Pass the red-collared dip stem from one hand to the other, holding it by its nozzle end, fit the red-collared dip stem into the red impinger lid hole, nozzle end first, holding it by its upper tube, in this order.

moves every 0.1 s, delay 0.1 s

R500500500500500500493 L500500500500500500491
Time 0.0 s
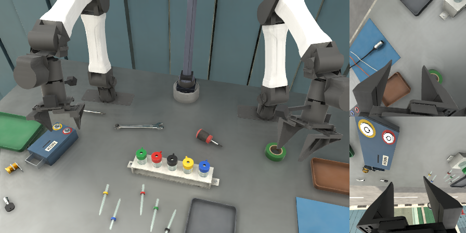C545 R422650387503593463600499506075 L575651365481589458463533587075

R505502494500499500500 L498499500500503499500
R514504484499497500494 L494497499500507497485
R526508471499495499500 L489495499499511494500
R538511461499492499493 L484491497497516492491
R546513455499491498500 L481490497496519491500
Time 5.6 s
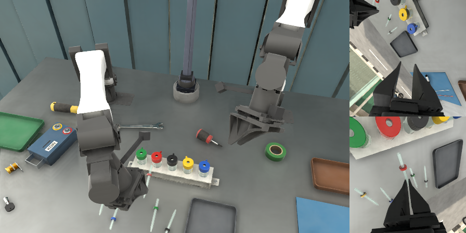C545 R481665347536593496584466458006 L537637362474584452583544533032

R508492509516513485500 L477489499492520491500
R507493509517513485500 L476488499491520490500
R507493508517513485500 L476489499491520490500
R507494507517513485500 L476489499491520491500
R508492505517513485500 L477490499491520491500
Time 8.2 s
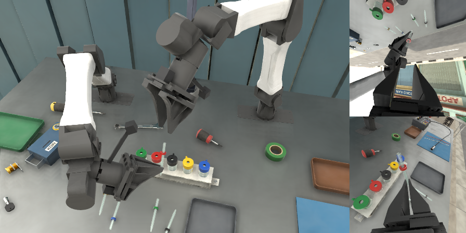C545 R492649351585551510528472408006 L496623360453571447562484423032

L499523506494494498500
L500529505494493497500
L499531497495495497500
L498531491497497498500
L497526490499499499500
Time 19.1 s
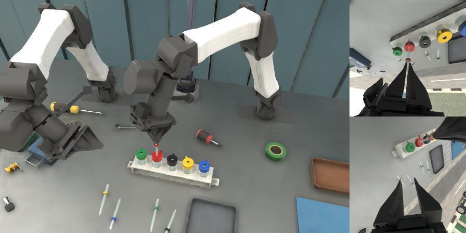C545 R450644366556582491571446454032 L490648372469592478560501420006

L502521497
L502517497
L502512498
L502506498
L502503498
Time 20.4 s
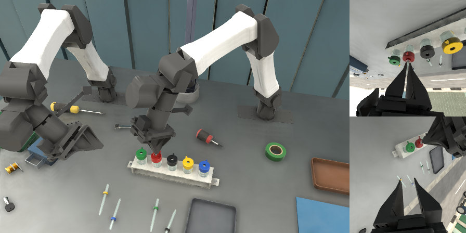C545 R450644366556582491571446454032 L489658371468592476561501421006

L503499500500500500500
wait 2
L501492500
L499480498499500502500
L501466501
L505455509498501503500
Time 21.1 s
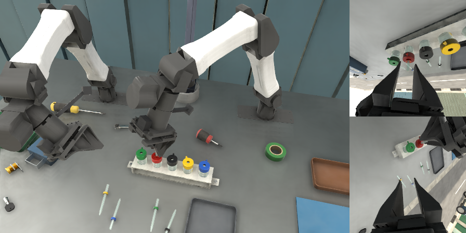C545 R450644366556582491571446454032 L490657371469592477561501421034

L520454520
L537462532499500501500
L543472536500500500500
L540483532501500498500
L528491522
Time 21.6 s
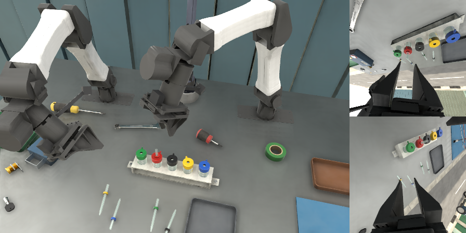C545 R450644366556582491571446454032 L499642379467591476560501420034

L517496513
L509499508
hold
hold
hold
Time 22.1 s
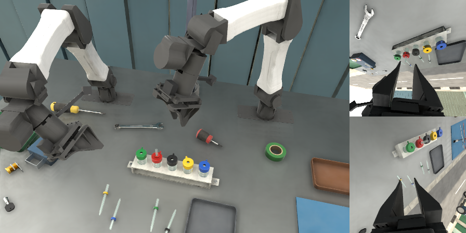C545 R450644366556582491571446454032 L505640384468592477560501420034

hold
hold
hold
hold
hold
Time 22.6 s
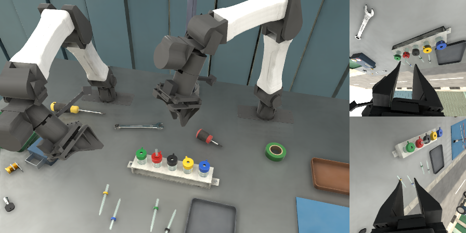C545 R450644366556582491571446454032 L505640384468592477560501420034

hold
hold
hold
hold
hold
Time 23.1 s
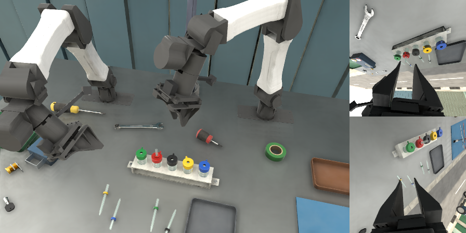C545 R450644366556582491571446454032 L505640384468592477560501420034

done
